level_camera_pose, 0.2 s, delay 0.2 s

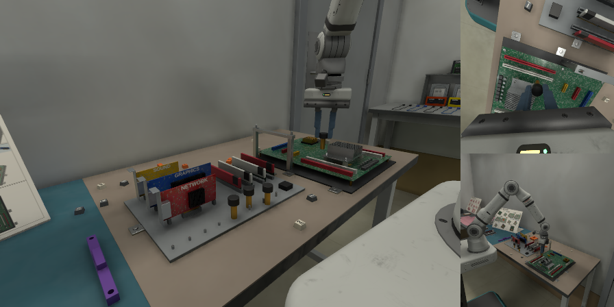R 255 162 636, 0 100 -1, -89 0 46, 22. Base. Camera 268, -1 32 95, 100 3 0
R564541409500600499411500546022 B500500500

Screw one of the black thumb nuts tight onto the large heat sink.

R569544413500600500404500529017
